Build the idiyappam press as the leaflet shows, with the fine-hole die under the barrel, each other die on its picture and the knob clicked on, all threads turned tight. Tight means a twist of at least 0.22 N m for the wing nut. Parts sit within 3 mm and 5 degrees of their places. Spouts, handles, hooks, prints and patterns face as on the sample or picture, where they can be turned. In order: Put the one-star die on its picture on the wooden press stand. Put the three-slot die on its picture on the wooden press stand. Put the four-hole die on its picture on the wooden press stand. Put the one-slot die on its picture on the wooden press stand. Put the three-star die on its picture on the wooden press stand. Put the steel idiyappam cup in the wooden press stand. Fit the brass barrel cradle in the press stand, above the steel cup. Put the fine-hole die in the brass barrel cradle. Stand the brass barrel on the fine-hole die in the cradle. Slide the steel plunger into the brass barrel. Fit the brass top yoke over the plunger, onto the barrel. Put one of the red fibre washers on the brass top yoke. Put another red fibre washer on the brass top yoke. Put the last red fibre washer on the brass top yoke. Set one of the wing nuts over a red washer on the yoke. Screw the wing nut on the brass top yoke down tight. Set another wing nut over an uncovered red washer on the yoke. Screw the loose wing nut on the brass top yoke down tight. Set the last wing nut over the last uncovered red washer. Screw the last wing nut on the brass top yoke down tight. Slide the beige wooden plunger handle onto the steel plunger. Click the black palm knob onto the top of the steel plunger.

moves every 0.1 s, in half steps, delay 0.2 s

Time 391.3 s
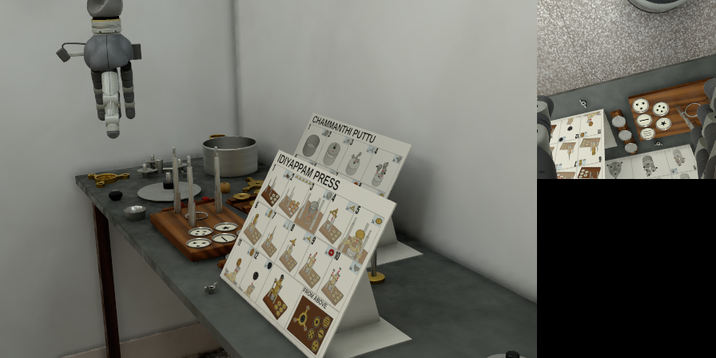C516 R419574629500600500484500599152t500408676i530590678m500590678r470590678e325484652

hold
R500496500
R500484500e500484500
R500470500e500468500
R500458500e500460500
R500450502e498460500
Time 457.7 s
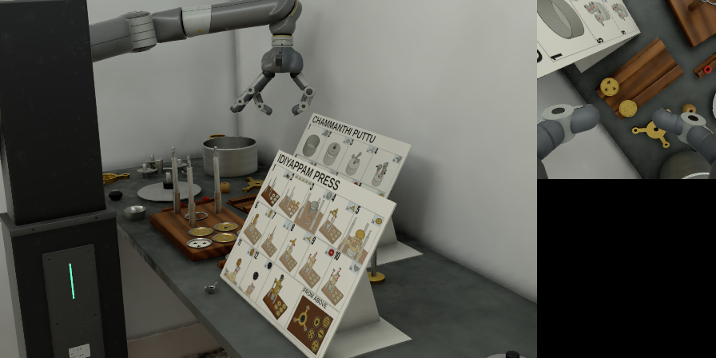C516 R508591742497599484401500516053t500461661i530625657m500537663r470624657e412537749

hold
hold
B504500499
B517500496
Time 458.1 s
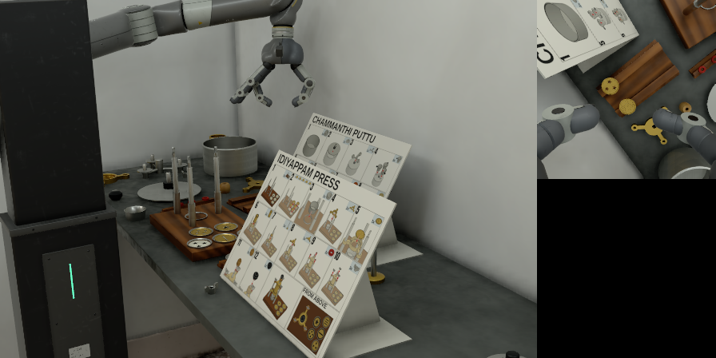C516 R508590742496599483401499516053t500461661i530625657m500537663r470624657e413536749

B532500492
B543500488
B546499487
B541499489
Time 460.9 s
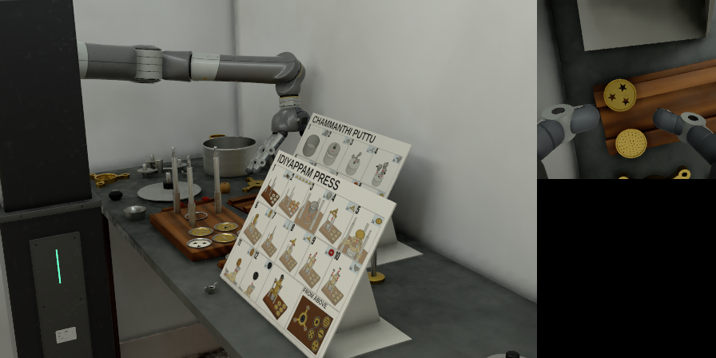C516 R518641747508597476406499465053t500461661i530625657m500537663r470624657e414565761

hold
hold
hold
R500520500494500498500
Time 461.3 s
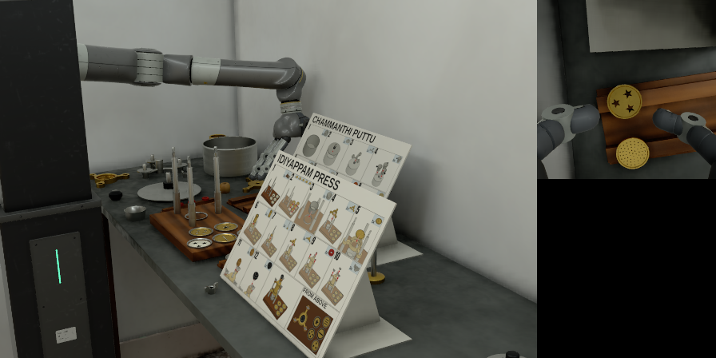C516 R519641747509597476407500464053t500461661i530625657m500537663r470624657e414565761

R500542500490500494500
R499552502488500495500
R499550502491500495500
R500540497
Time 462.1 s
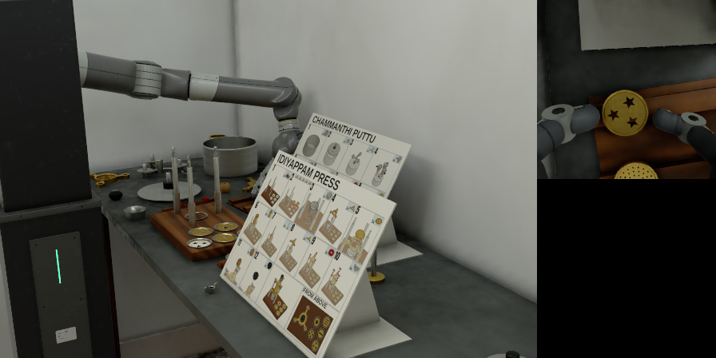C516 R519654746513594468407501464053t500461660i530625657m500537663r470624657e413574759

hold
hold
R499512502
R497516500500500503500
Rm500498501
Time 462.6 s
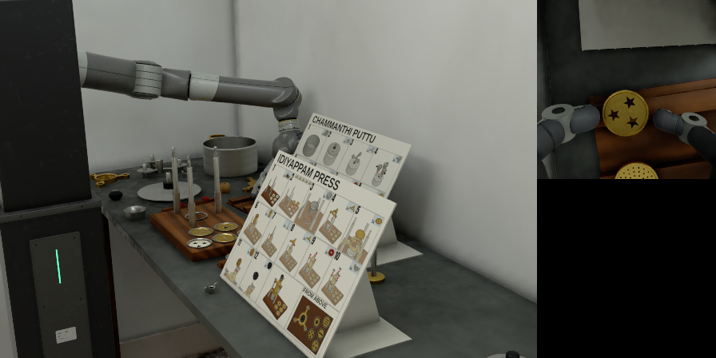C516 R519654747513594468407501464053t500461660i530625657m500537663r470624657e413574759

Rt500500502
hold
hold
R496520502
R496524502
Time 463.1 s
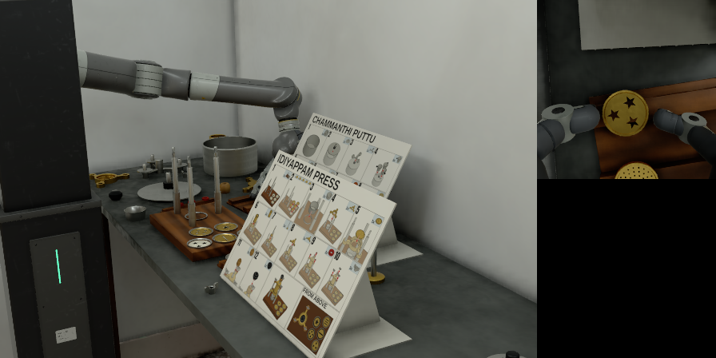C516 R519654747513594468407501464053t500461660i530625657m500537663r470624657e413574759

hold
Rm500498502
R496524502
Rt500500503m500497502
Rt500505499m500494499
Rt500506498m500494498
hold
Rm500496499
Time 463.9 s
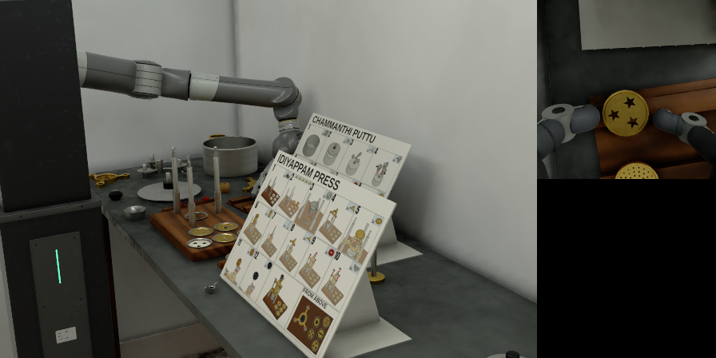C516 R519654747513594469407501464049t500462660i530625657m500535662r470624657e413574759

Rm500495500
Rt500501501
Rt500506501
Rt500503501i500499501m500499501r500499501
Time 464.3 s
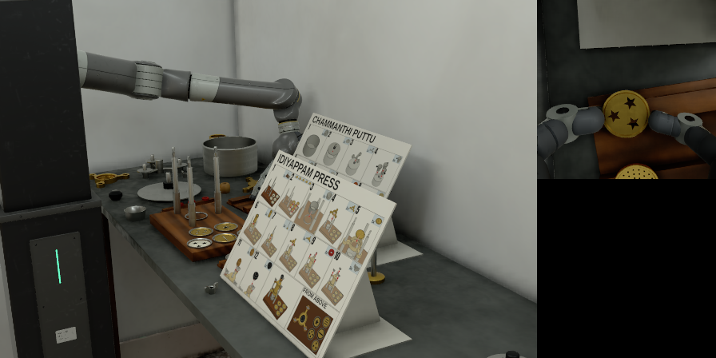C516 R519655747512594468407500464041t500467657i530625657m500531659r470624657e413574759

Rt500505499i500496504m500495499r500495504
Rt500507499i500493506m500491498r500493506
Ri500492507r500492506
Ri500490508r500492506
R496516502499502502500i500493505r500492506
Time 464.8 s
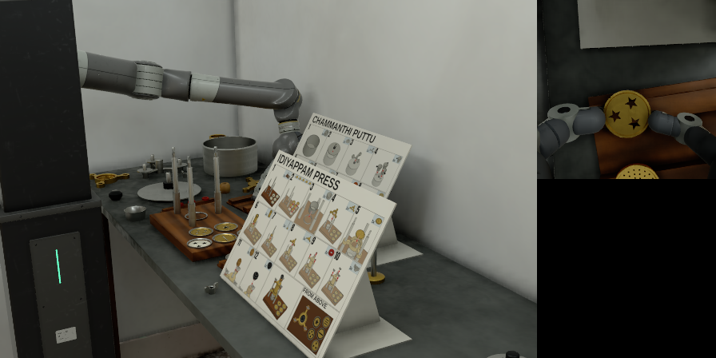C516 R519655747512594468407500464041t500467657i530617664m500531659r470620661e414574758

Ri500494504r500492506
hold
R496514502i500495503r500492506
R496502502i500494503m500491497
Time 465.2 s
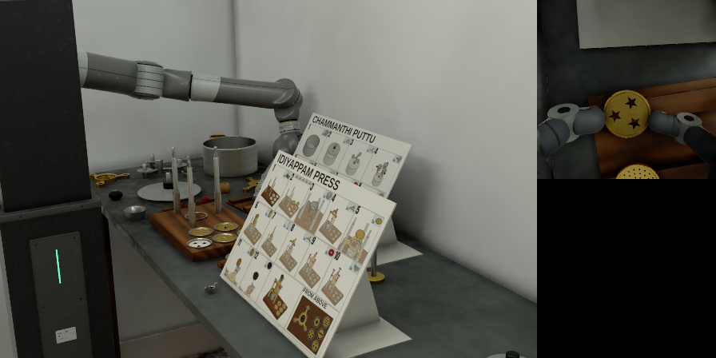C516 R519655747512594468406499465041t500467657i530609669m500531659r470617663e414574758

R497486500
R497454497t500507498i500495503m500490497r500492505e487486515
R494422492i500494503r500492505e483472523
R490398487i500494503r500492505e482454527
R487384481i500496502m500490496r500492505e484440528
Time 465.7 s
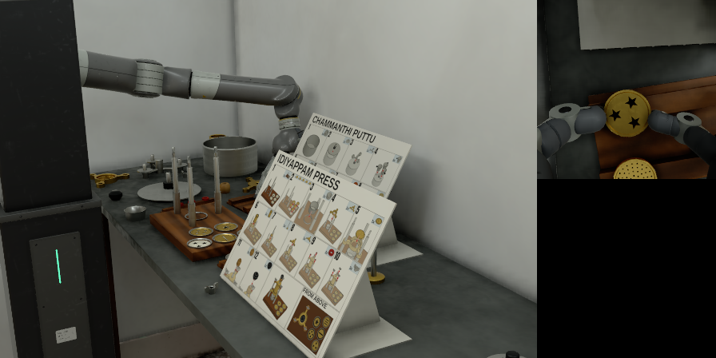C516 R518648746511594468406499465040t500468658i530603673m500531660r470609669e412570761

R484380476i500497501r500492505e484436525
R482378472e489434519
R482378469499502502500e491434513
R479380466i500498501r500499500
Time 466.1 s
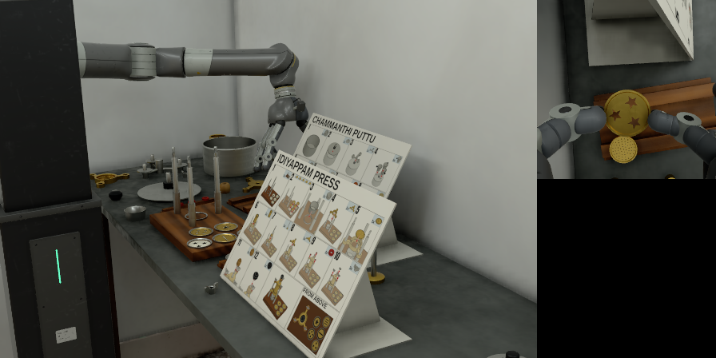C516 R515620741512594468407500464040t500468658i530596676m500531660r470599675e408557767

R474382460499502502500
R471386454499502502500
R464402443r500498500
R458422433499504502500
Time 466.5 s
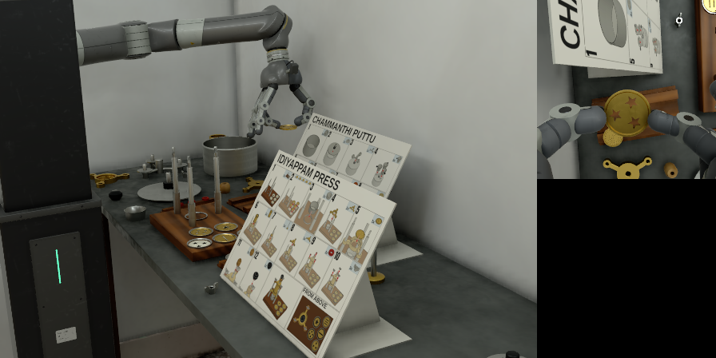C516 R509594733512594468406500465040t500468658i530595676m500531660r470598675e404541770

R450450420e478466507
R441476408499504502500e479484509
R437498402499504502500
R435512397499504502500
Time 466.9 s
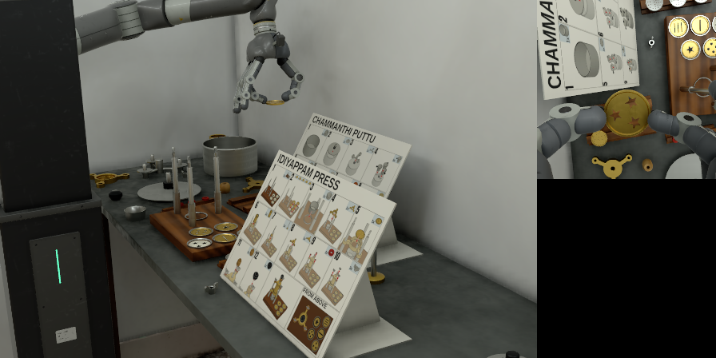C516 R500583718511594468406500467040t500468658i530594677m500531660r470595676e399533772

R435524395499504502500
R435532397497504500500
R437542402497504500500e504518501
R440552407499504502500e517526496
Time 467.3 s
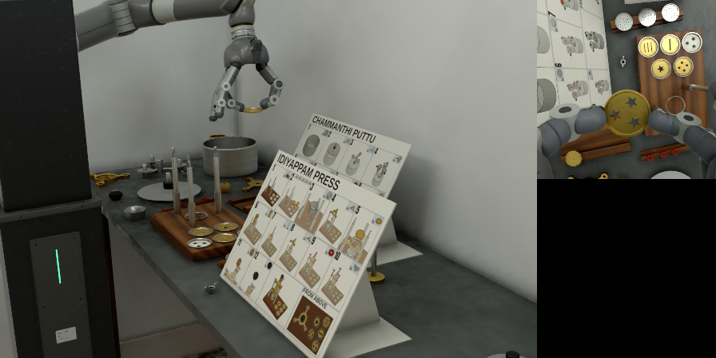C516 R486586696510594468405500469040t500468658i530594677m500531660r470595676e397532773

R443564410499504502500
R445574414
R446578418500504500500
R450580420
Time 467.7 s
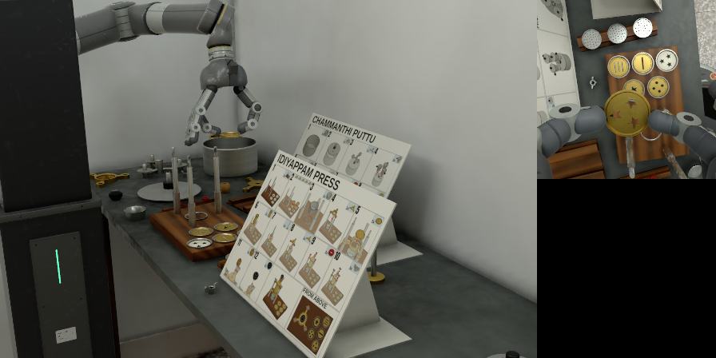C516 R473599675509594468404500472040t500468658i530594677m500531660r470595676e401537771

R451582422498504499500
R453584426
R461582441
R471582457499502502500e523560483
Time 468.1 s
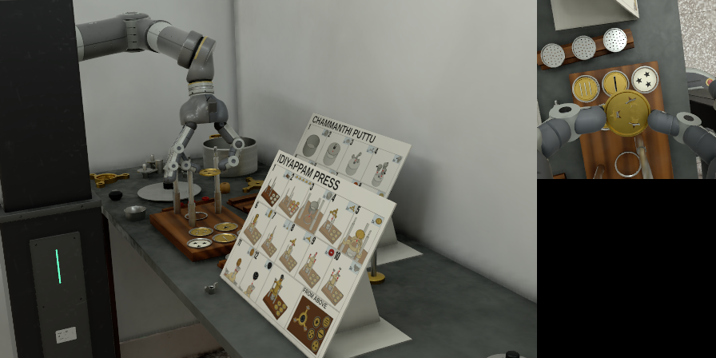C516 R461617658509594468403500474040t500468658i530594677m500531660r470595676e410546766

R485586477e509572489
R495590493e498574493
R499576502
R499554502
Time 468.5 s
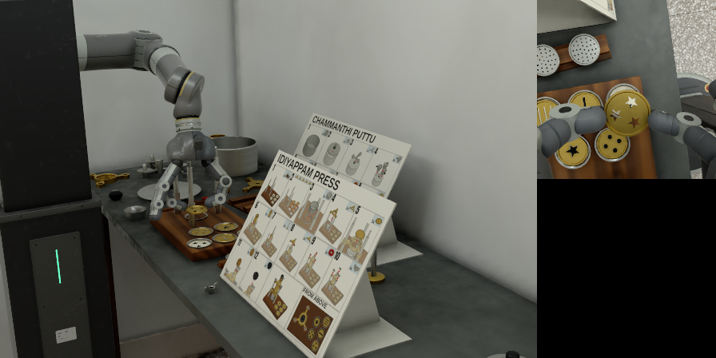C516 R456636650508594467403499475040t500468658i530594677m500531660r470595676e413560763

R500526500
Rt500506497m500492497r500499501
Rt500505498m500493498
Rt500503498i500501499m500496498
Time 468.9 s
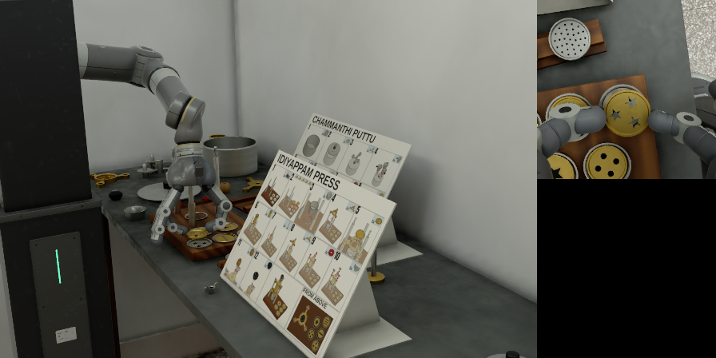C516 R456646650508594467403499475040t500468658i530594677m500531660r470595676e412565762

R502502501i500504498r500503499
R503514503i500506497r500505497
R503524503r500505497
R502524501t500504499i500502499m500494498r500502499
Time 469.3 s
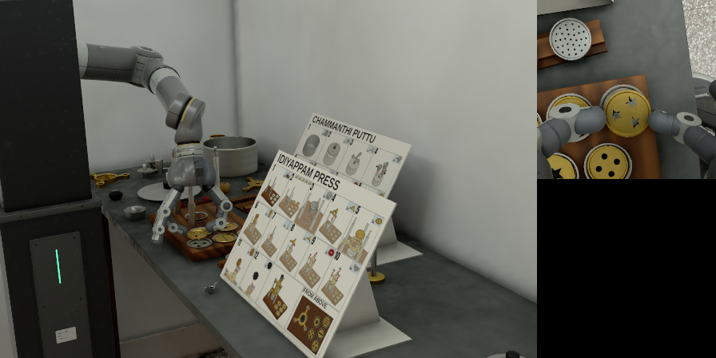C516 R456647650508594467403499475040t500468658i530596676m500532660r470596676e412566762

R500518500i500498501m500493498r500499501
R500510500t500505498i500497502m500492497r500497502
R500504500500498500500i500496502m500490497r500496502
Rt500506498
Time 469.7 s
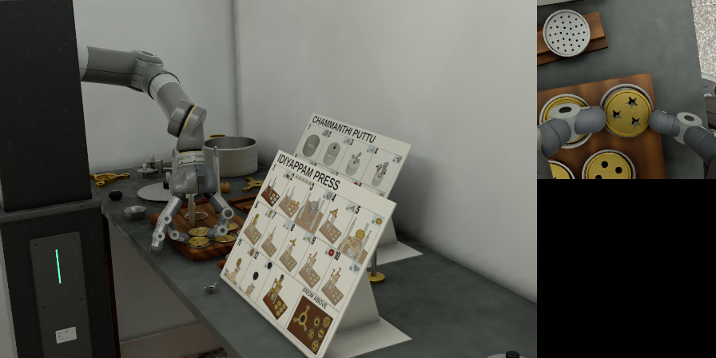C516 R457651650508594467403500475040t500468658i530598675m500532660r470598675e412568762

Rr500498501
hold
Rt500505498m500492498
Rt500502499m500497499
Rt500499500m500501500r500501500
Rt500498500m500502500
Rt500497500m500503501
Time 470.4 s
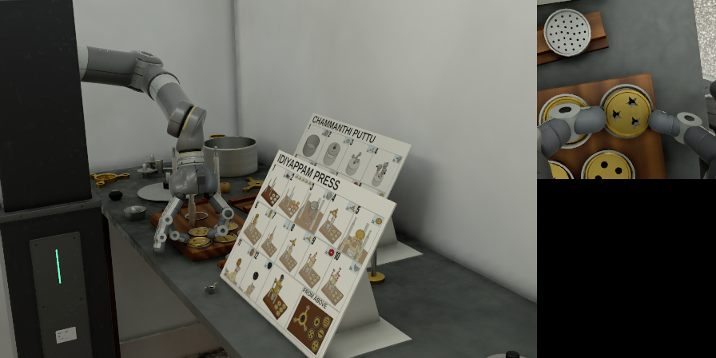C516 R457651650508594467403500474041t500468657i530595676m500532659r470596676e412568762

Rm500503502
Rt500497501
Rm500504502
Rt500497501m500505503
hold
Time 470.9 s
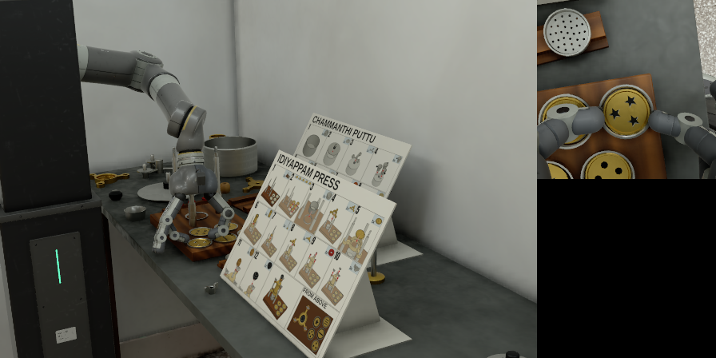C516 R457651650508594467403499474043t500466657i530595676m500532659r470596676e412568762

Rm500506503
hold
Rt500498501m500506503
Rm500507503
hold
Rt500500501m500507504
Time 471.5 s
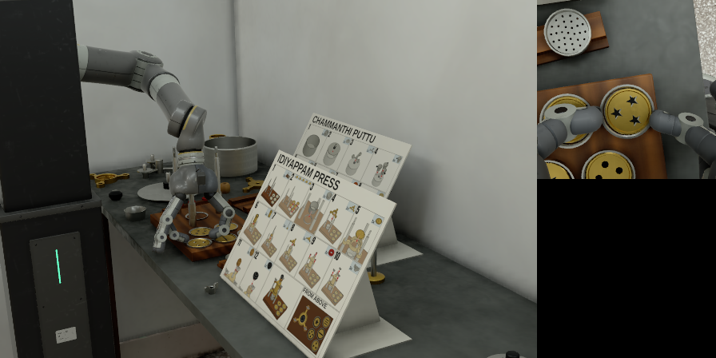C516 R457651650508594467403499474046t500464658i530595676m500534660r470596676e412568762

hold
Rm500507504
hold
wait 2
Rt500500499
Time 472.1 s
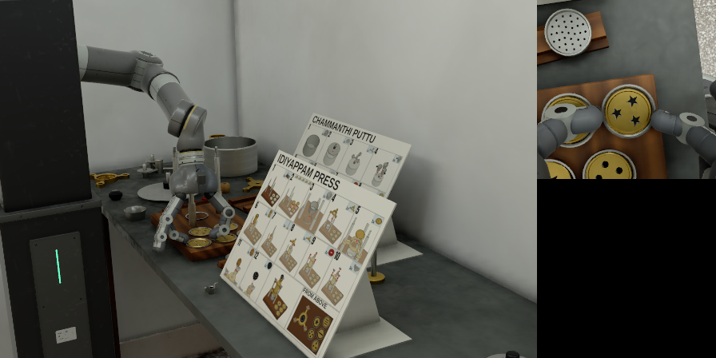C516 R457651650508594467403499474047t500464658i530595676m500535661r470596676e412568762

Rm500507503
hold
hold
hold
